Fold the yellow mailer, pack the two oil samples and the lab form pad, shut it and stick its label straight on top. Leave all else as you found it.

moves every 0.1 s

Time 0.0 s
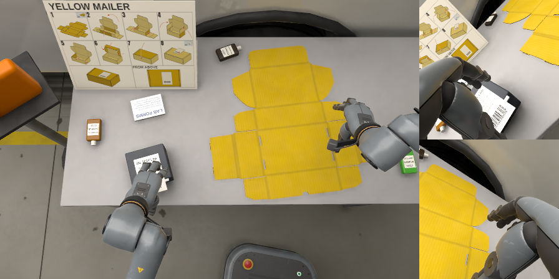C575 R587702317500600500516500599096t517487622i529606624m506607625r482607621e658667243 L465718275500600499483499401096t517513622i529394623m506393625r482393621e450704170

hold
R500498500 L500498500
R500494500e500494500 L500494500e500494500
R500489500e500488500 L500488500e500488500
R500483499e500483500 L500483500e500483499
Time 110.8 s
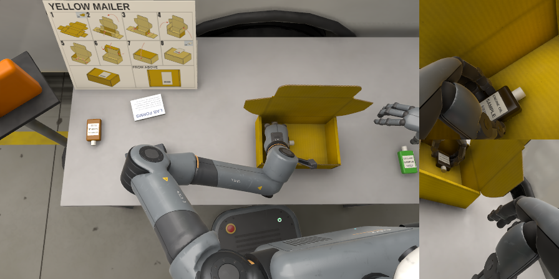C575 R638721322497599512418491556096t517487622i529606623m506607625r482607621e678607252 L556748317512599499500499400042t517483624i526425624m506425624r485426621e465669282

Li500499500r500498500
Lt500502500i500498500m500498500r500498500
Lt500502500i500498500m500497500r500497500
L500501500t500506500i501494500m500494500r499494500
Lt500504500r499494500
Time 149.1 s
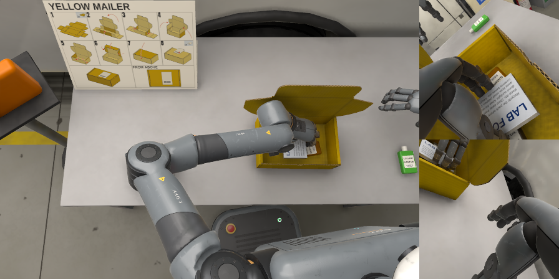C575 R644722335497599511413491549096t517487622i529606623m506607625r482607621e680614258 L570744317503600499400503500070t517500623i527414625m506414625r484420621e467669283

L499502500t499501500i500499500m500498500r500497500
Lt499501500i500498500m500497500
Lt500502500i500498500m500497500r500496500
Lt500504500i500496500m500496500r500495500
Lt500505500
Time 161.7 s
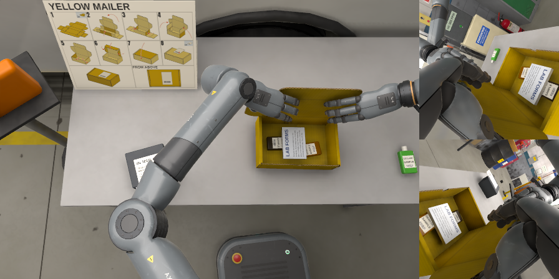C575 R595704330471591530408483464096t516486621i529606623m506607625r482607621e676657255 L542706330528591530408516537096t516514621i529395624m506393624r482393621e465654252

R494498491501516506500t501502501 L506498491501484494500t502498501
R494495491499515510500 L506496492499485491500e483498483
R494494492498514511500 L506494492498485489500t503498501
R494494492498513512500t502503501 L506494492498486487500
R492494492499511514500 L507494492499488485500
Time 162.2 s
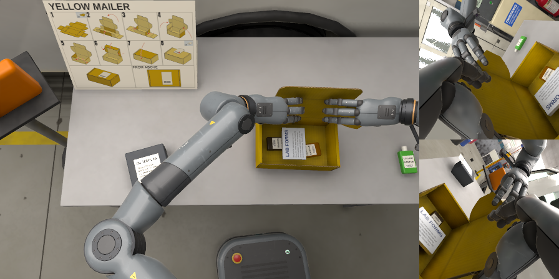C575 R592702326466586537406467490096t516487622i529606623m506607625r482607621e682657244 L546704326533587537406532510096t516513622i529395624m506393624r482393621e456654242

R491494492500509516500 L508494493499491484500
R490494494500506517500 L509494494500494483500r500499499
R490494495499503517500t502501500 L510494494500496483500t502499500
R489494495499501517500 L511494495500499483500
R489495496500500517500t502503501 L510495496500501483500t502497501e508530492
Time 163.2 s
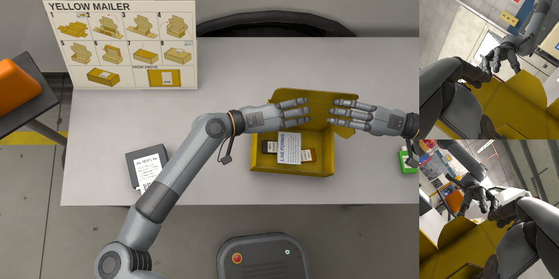C575 R590696320434566534428431493096t518489622i529606623m506607625r482607621e681675233 L549698320567566534428569507096t519509622i529395624m506393624r482393621e457673232

R518498502500485503500t500505501 L481499502499515497500t499498500
R516500506499484502500t500504501 L484499506499516498500t499499500
R515501508499485502500t499498500 L486500507499515498500
R509500505499491501500t499495500 L491500505500509499500
Rt499494499 Lt499503500
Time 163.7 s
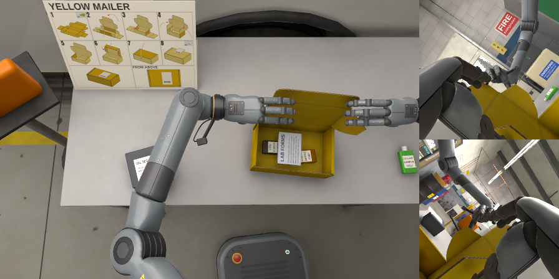C575 R597696322424563516435428477096t518490623i529606623m506607625r482607621e677674242 L541697322576563516435572523096t518508622i529395624m506393624r482393621e464674240

R500499498 Lt499504500
hold
Lt500502499
Lt500501500
hold
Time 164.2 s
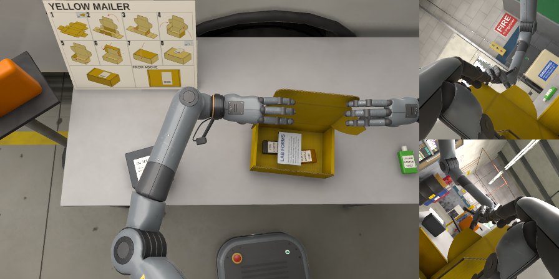C575 R597696322424563516435428477096t517487622i529606623m506607625r482607621e677674242 L541697322575564516434572523096t517512622i529395624m506393624r482393621e464674240

R500500500 L501500499
hold
hold
hold
hold
hold
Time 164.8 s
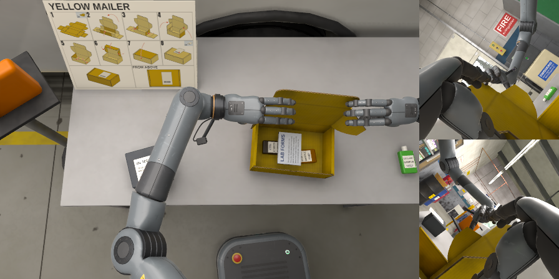C575 R597696322424563516435428477096t517487622i529606623m506607625r482607621e677674242 L541697322575564516434572523096t517513622i529395624m506393624r482393621e464674240

hold
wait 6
R509499497498503494500 L496489500498496495500
R517499494495507488500 L492478499497491491500e494515481
R519498492493509486500 L489473498497488489500e495520475
R519497491493509486500 L489474497498488489500e496518476
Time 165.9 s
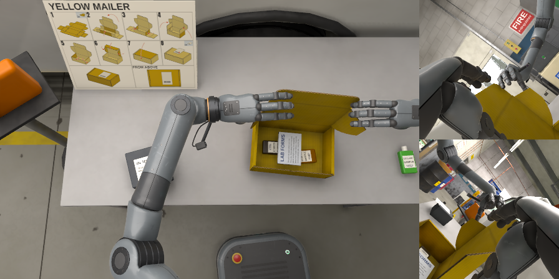C575 R603696320436574517424437487096t517487622i529606623m506607625r482607621e683666238 L538689322580556523440579513096t517513622i529395624m506393624r482393621e462679234

R519497493493509485500 L491480499498491491500e498514482
R518498494493509485500 L496488500498493493500e500512487
R517497494493509486500 L510494496499493493500
R516497495493509487500 L524499490499491492500
R510501502489508492500 L533501487499488491500
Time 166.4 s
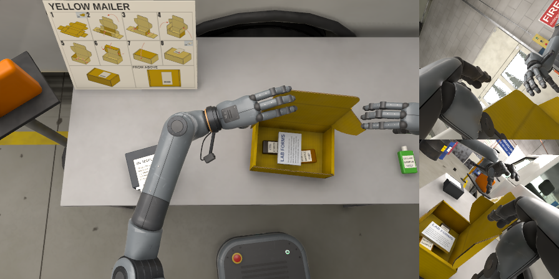C575 R614695316461591515409460509096t517487622i529606623m506607625r482607621e690649232 L541683320583545535452588502096t517513622i529395624m506393624r482393621e462687224

R504504510485507497500 L535502487498487491500
R501506516484507499500 L536504497496488492500
R500507518484507500500 L536505507493489493500e509508502
R499507517483507500500 L537506510491490494500
R499505515483507500500 L537506510491490494500
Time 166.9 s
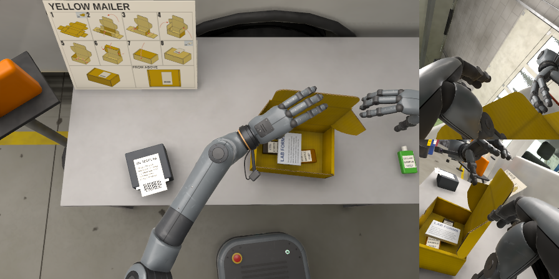C575 R615699323464593492411469532096t517487622i529606623m506607625r482607621e685651242 L561684320579538548466593483096t517513622i529395624m506393624r482393621e466694220

R500504515484508500500 L537504511491489494500
R497505515485507500500 L535504510492490495500
R483506511489505500500 L522503506495494497500
R467508507494503500500
R454508503 L499500500500499500500
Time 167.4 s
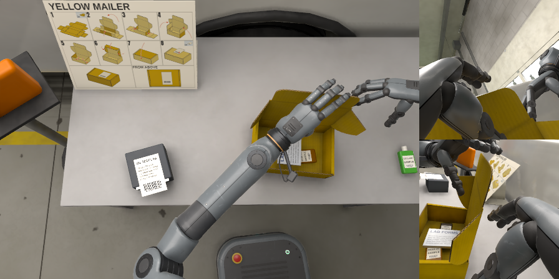C575 R608702329462589474415478548096t517487622i529606623m506607625r482607621e678655252 L575686324575538554476592469096t517513622i529395624m506393624r482393621e471694227

R452506500 L498500499
R469504499 L500506499501500499500
R490502500500500500500 L502512497502500497500
R498500498500496500500 L503512492504500495500
R497499495500492501500 L502508488505500494500e531527472
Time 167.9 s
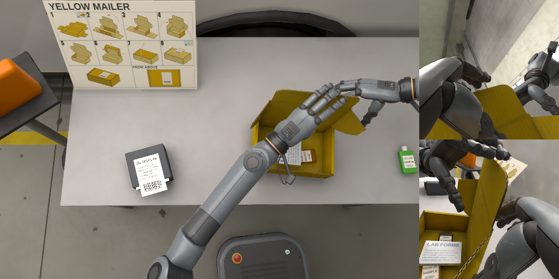C575 R594704329463589472414479546096t517487622i529606623m506607625r482607621e673657257 L575689322576533556480594472096t517513622i529395624m506393624r482393621e479703220

R496499496500493501500 L500507486505500493500e532523471
L500508485505500492500
L501511483506500492500
L502512481506500492500r500502500
R501500500 L501516481504500494500
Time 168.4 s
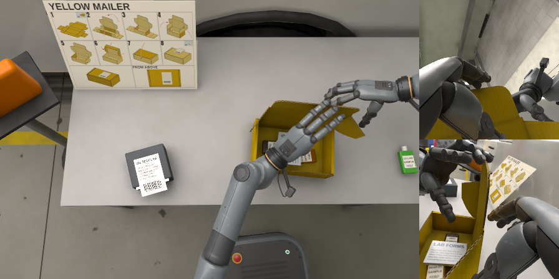C575 R593704328464589470411478541096t517487622i529606623m506607625r482607621e672658258 L576693313580515559494598483096t517513622i529395624m506393624r481388620e498713203

L499520483502500496500r501507502
L497523487499500500500r501511503
L496528490495500505500
L494532494490500508500m500505501e475497491
L493534498488500510500m500509502r502521508
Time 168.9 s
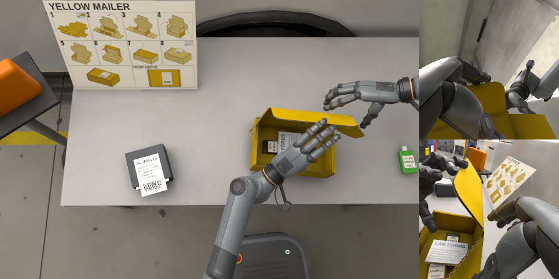C575 R593703327464589471411478541096t517487622i529606623m506607625r482607621e672658258 L576700305579515559492599485096t517513622i529395624m506387623r481378614e498714195

L494524501492502512500m500507502r502520507
L492518503497504514500r502519506
Ri500498501 L491513504501506514500r502518505
L491510506503507514500m500498500r501515504
Ri500498501 L491509507504508514500m500496499r501510502
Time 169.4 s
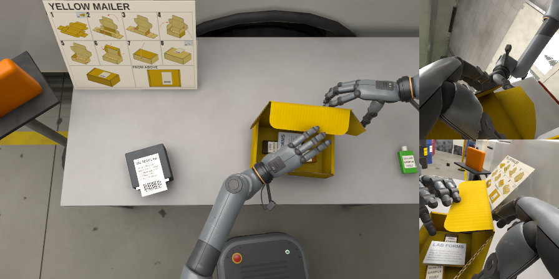C575 R593703328464588471412478542096t517487622i529607623m506607625r482607621e672658258 L571711304577537553466593485096t517513622i529395624m506397626r483401623e484710200

L490509507505508514500m500496499r500505501
L491511508501505516500r500502501e471481524
L492513508498502517500r500501500e467476524
L493507506497501512500r500499500
L495498504497502506500r500499499
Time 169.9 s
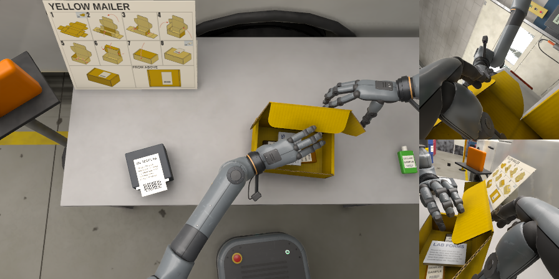C575 R593704328464589470412478541096t517487622i529606624m506607625r482607621e672658258 L566717307569555547442581492096t517513622i529395624m506393625r483399623e471701211

L494485504496506507500r500498500
L492473505494509510500r500498499
L490468505493511511500r500497499
L490468505493512512500r500498499
L490469506493513512500r500498500e489463532
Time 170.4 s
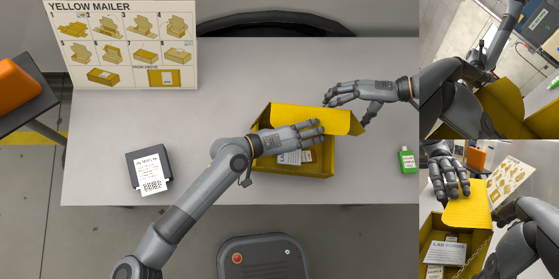C575 R593704328464589470411478541096t517487622i529605624m506607625r482607621e672658258 L562707309565568532429570494096t517513622i529395624m506392624r482396622e460684225

L488472508494513510500r500498500e496469530
Ri500501500 L481479511495514508500m500501500r500498500
L474484514496516506500
L471487515496517505500
L472488515496517505500
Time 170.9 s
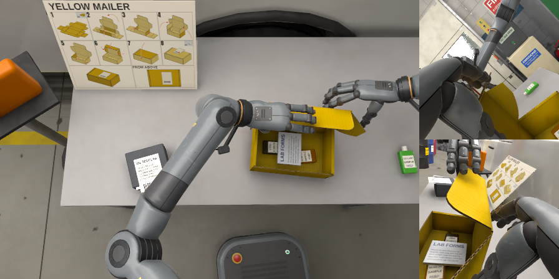C575 R593704328464589470411478541096t517487622i529606624m506607625r482607621e672658258 L550695315558581506419557512096t517513622i529395624m506393624r482393621e462672240

L473488516497517505500
L475489516497517504500
L481496513496516501500
L487505510495513496500
L494513507495511491500
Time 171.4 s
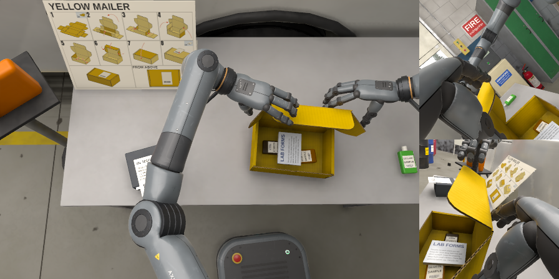C575 R593704328464589470411478541096t517487622i529606623m506607625r482607621e672658258 L538691321554583486422555530096t517513622i529395624m506393624r482393621e475664255

L499516505495509488500
L501512502496505492500
hold
hold
hold
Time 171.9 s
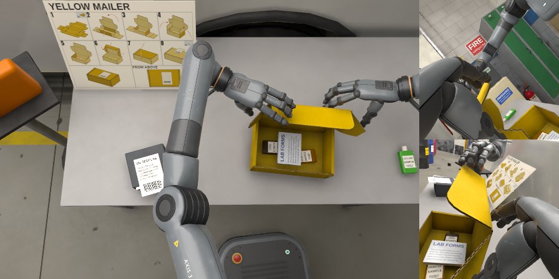C575 R593704328464589470411478541096t517487622i529606623m506607625r482607621e672658258 L538695322562574474434567534096t517513622i529395624m506393624r482393621e486664261

L500500499
hold
hold
R500500499
hold
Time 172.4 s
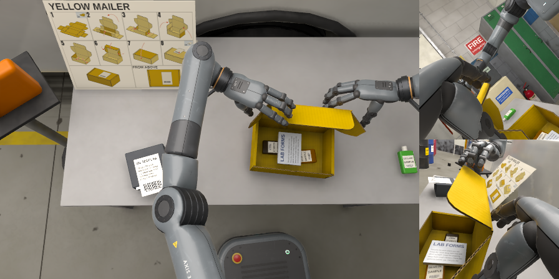C575 R593704328464589470411478541096t517487622i529606623m506607625r482607621e672658258 L538696322562574475434567534096t517513622i529395624m506393624r482393621e485664260

hold
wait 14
R498499499501501500500 L501500500
R492499498503505498500 L510500497500497500500
R486499496506509497500 L520500492500493499500e480515484
R483499494508511497500 L523500489500491499500
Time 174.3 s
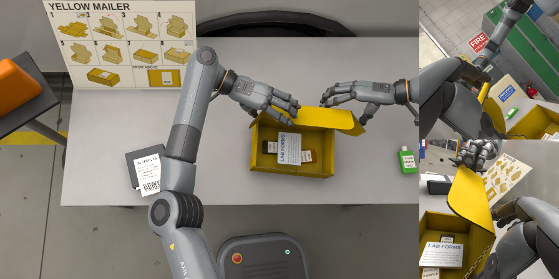C575 R590704328465591477414478546096t517487622i529606623m506607625r482607621e674657256 L542696321563574478432567530096t517513622i529395624m506393624r482393621e481667257

R481499493509512497500 L522500489500492498500
R481499494509512497500 L514500494500495498500
R482499496508510497500t501503501 L505500498501498500500i500501500m500503500r500503500
R489500496 L501502498503503504500t500493502i500503501m500502500r501507500
R496500496501499500500t501504502 L501505496504507507500t500491503i500503501m500502501
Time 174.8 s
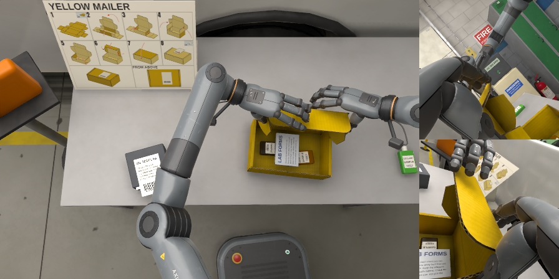C575 R582703326467594496422475558096t516485621i529606623m506607625r482607621e678651254 L548696318564575483430566526096t517515621i529397625m506394624r482395621e477671253

L502505495505509509500t500491503i500502501m500502501r500505499
R500500499500499501500t501504502 L502505494506509510500t499490503i500505501m500505500r500504500
R499501496501498502500 L502506494508506510500r500504500
R499502493501498502500t501504501 L500508492510504510500t499492502
R499502494 L500509491511502510500
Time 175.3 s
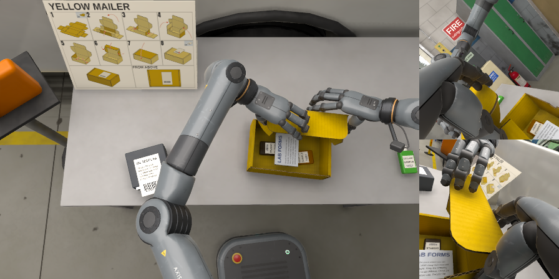C575 R581704323465594496421473555096t516486621i529606623m506607625r482607621e679653252 L548700315546588487424547544089t517506624i528403626m506398624r483404621e476668254

R499502497500499501500t502504502 L501509492511502510500e487495493
R499503495501497503500 L501511490511502510500t499495501i500501500r500501500
R499505489501495505500t501505502 L501514486510502511500t499494501m500503501
R498511480502491507500 L500521478509504511500t499493502i500502500
R498517473502487509500 L499528472509506510500t499491502i500503500m500503500r500504500
